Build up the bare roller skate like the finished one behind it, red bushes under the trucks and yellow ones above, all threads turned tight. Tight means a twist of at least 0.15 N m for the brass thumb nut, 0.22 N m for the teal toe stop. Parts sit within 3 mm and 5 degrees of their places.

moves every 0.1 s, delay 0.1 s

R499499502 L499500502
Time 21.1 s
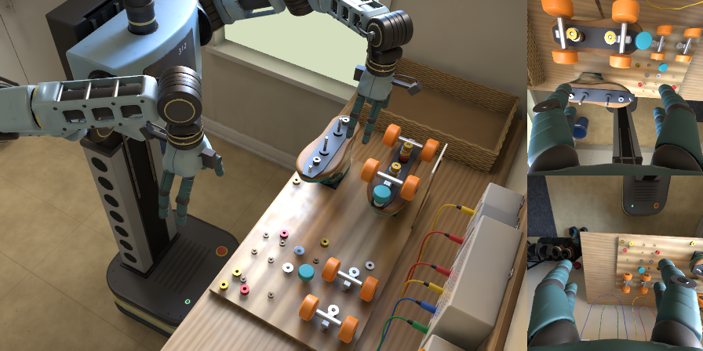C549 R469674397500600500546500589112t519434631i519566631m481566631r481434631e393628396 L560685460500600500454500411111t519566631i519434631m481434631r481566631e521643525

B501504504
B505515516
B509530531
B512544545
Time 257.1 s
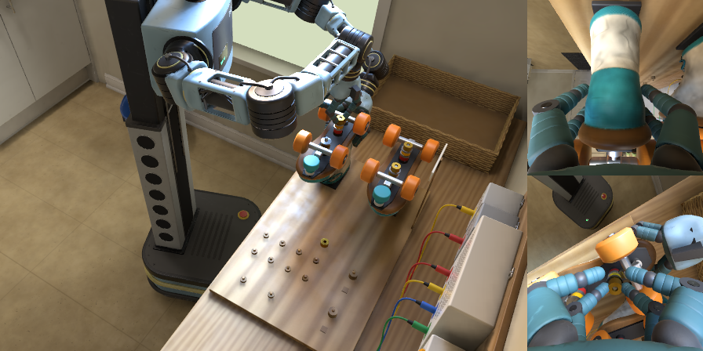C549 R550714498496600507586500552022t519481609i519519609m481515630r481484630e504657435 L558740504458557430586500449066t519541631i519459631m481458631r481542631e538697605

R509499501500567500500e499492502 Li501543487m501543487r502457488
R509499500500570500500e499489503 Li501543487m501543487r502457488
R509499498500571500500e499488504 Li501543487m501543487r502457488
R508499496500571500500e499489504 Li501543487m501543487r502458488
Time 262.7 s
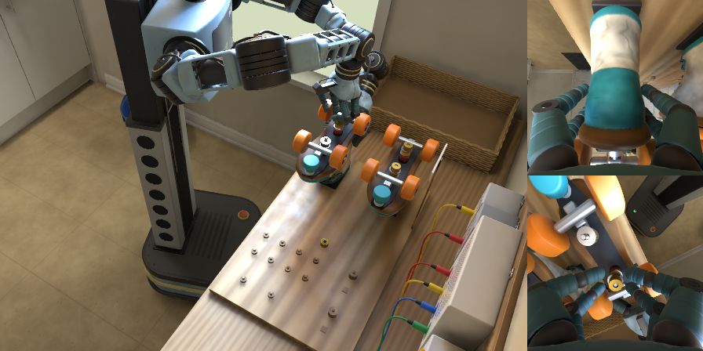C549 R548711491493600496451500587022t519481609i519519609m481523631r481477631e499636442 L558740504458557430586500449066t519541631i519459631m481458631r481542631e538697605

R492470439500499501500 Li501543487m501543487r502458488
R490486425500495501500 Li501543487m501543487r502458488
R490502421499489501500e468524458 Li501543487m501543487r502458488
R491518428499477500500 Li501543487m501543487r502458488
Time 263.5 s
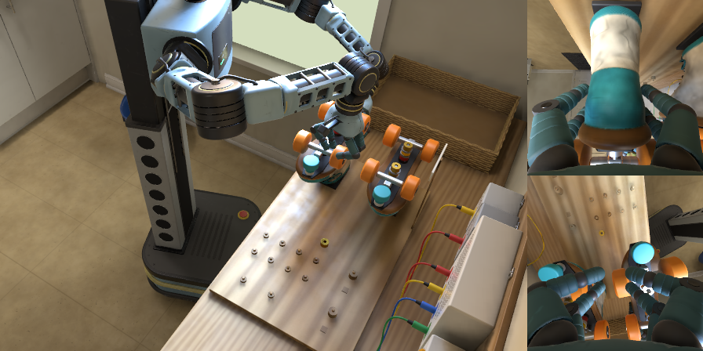C549 R544708452494600495423499564022t519481609i519519609m481523631r481477631e479647420 L558740504458557430586500449066t519541631i519459631m481458631r481542631e538697605

R495550474499442499500e489531486 Li501543487m501543487r502458488
R496552480499441499500 Li501543487m501543487r502458488
R496553484499441500500 Li501543487m501543487r502458488
R496555487499442499500 Li501543487m501543487r502458488
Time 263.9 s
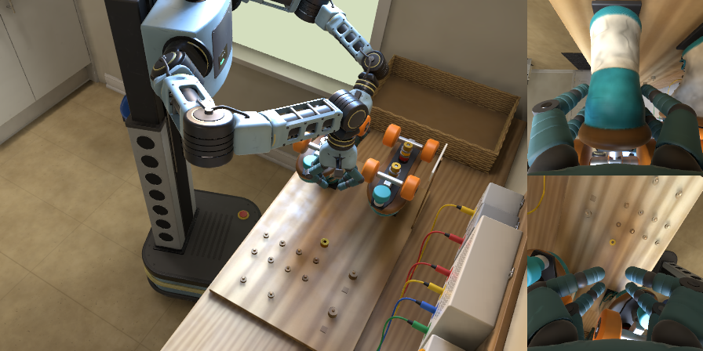C549 R543723443498600493401499512022t519481609i519519609m481523631r481477631e475658414 L558740504458557430586500449066t519541631i519459631m481458631r481542631e538697605

R497556490499443499500e496525495 Li501543487m501543487r502458488
R497558493500447499500 Li501543487m501543487r502458488
R497558495500451499500 Li501543487m501543487r502458488
R498552497500461499500 Li501543487m501543487r502458488
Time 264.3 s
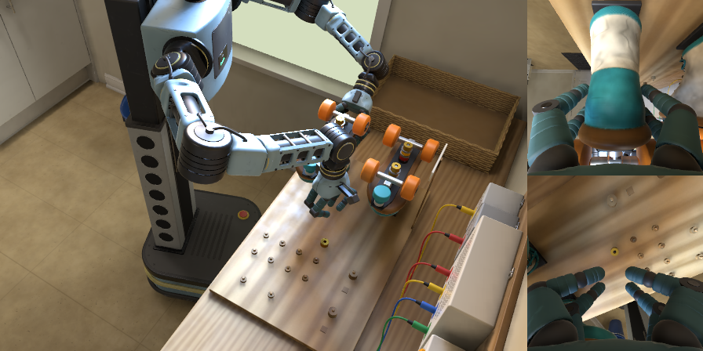C549 R542744438504600493419499441022t519481609i519519609m481523631r481477631e473666412 L558740504458557430586500449066t519541631i519459631m481458631r481542631e538697605

R498543499500471499500 Li501543487m501543487r502458488
R498527501500484499500 Li501543487m501543487r502458488
R499513502500492499500 Li501543487m501543487r502458488
Li501543487m501543487r502458488
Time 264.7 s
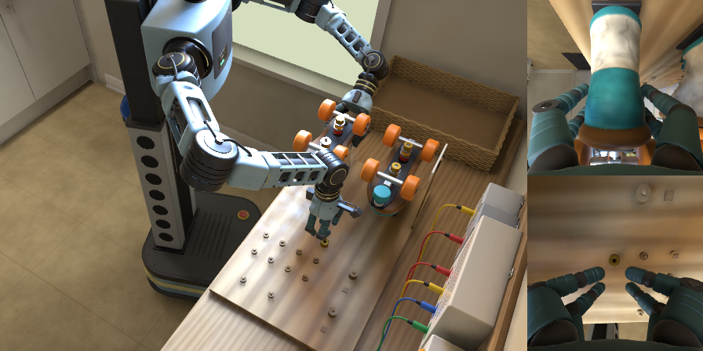C549 R542759437507600496447500415022t519481609i519519609m481523631r481477631e475671412 L558740504458557430586500449066t519541631i519459631m481458631r481542631e538697605

Li501543487m501543487r502458488
Li501543487m501543487r502458488
Li501543487m501543487r502458488
Li501543487m501543487r502458488
Li501543487m501543487r502458488
Li501543487m501543487r502458488
Li501543487m501543487r502458488
Li501543487m501543487r502458488
Li501543487m501543487r502458488
Li501543487m501543487r502458488
Li501543487m501543487r502458488
Li501543487m501543487r502458488
Li501543487m501543487r502458488
Li501543487m501543487r502458488
Li501543487m501543487r502458488
Li501543487m501543487r502458488
Li501543487m501543487r502458488
Li501543487m501543487r502458488
R503504499 Li501543487m501543487r502458488
R508512496 Li501543487m501543487r502458488
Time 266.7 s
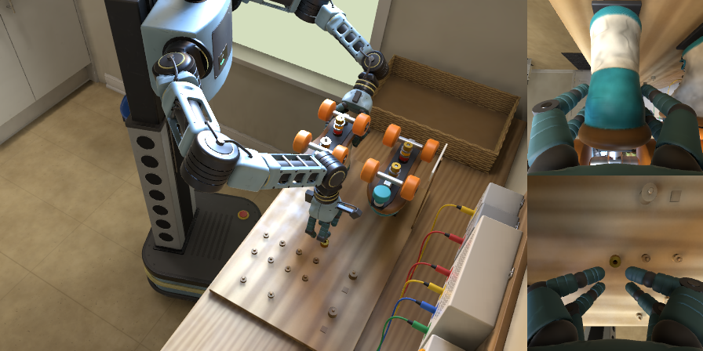C549 R542760437507600496449500414022t519481609i519519609m481523631r481477631e475671412 L558740504458557430586500449066t519541631i519459631m481458631r481542631e538697605

R512520494500501500500 Li501543487m501543487r502458488
R513523493 Li501543487m501543487r502458488
R511521494 Li501543487m501543487r502458488
R508516496499500500500 Li501543487m501543487r502458488
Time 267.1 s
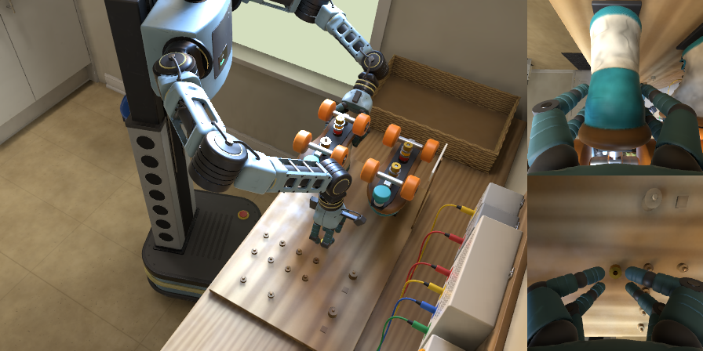C549 R546766435507600496449500414022t519481609i519519609m481523631r481477631e479673414 L558740504458557430586500449066t519541631i519459631m481458631r481542631e538697605

R504510498 Li501543487m501543487r502458488
R501505500 Li501543487m501543487r502458488
Li501543487m501543487r502458488
Li501543487m501543487r502458488
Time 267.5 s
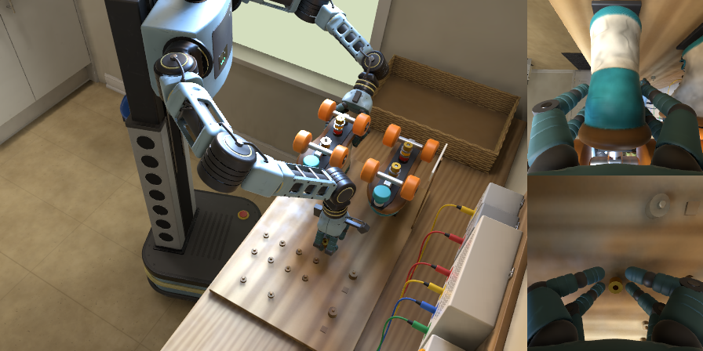C549 R548770434507600495449499414022t519481609i519519609m481523631r481477631e483675416 L558740504458557430586500449066t519541631i519459631m481458631r481542631e538697605

Li501543487m501543487r502458488
Li501543487m501543487r502458488
Rm500496501r500505500 Li501543487m501543487r502458488
Rr500504501 Li501543487m501543487r502458488
Li501543487m501543487r502458488
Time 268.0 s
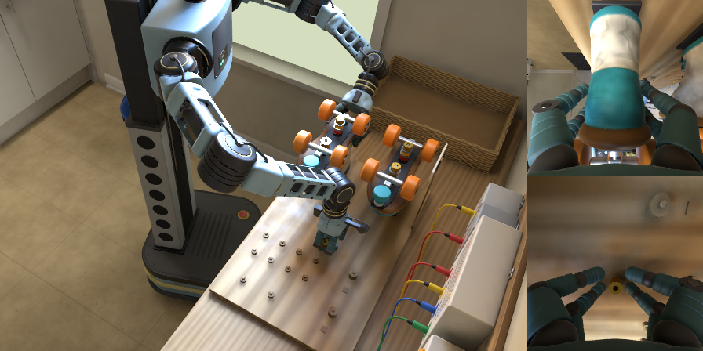C549 R548771434507600495449499414022t519481609i519519609m481521631r481479631e483675416 L558740504458557430586500449066t519541631i519459631m481458631r481542631e538697605

Rm500496501r500504501 Li501543487m501543487r502458488
Rr500504500 Li501543487m501543487r502458488
Rm500496501r500505500 Li501543487m501543487r502458488
Rm500496500r500505499 Li501543487m501543487r502458488
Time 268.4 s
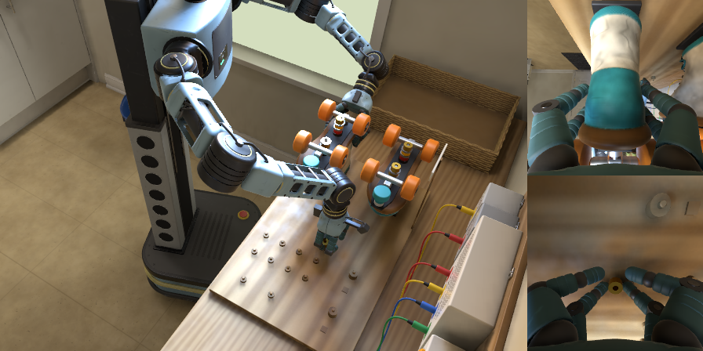C549 R548771434507600495449499414022t519481609i519519609m481518632r481483632e483675416 L558740504458557430586500449066t519541631i519459631m481458631r481542631e538697605

Rm500496500r500505500 Li501543487m501543487r502458488
Rm500495499r500506499 Li501543487m501543487r502458488
Li501543487m501543487r502458488
Li501543487m501543487r502458488
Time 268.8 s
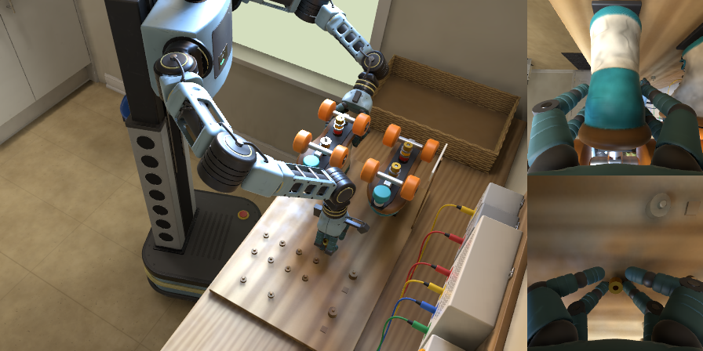C549 R548771434507600495449499414022t519481609i519519609m481518633r481484633e483675416 L558740504458557430586500449066t519541631i519459631m481458631r481542631e538697605

Rm500494499r500505499 Li501543487m501543487r502458488
Li501543487m501543487r502458488
Li501543487m501543487r502458488
Li501543487m501543487r502458488
R499497500 Li501543487m501543487r502458488
R498492498 Li501543487m501543487r502458488
R494479492 Li501543487m501543487r502458488
R489463483 Li501543487m501543487r502458488
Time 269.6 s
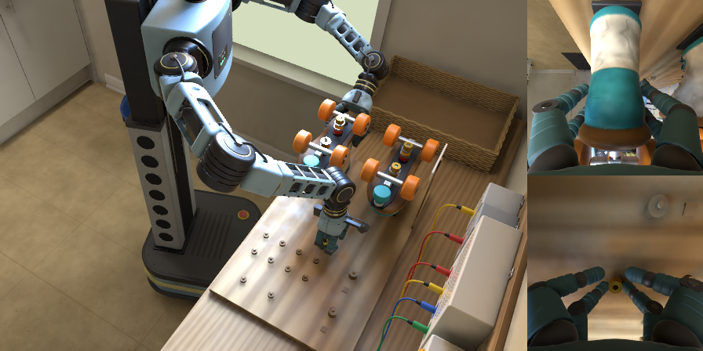C549 R548769433507600495449499414022t519481609i519519609m481517634r481483633e482674415 L558740504458557430586500449066t519541631i519459631m481458631r481542631e538697605

R485446476 Li501543487m501543487r502458488
R483433474 Li501543487m501543487r502458488
R486426482500494500500 Li501543487m501543487r502458488
R490425495500484501500 Li501543487m501543487r502458488
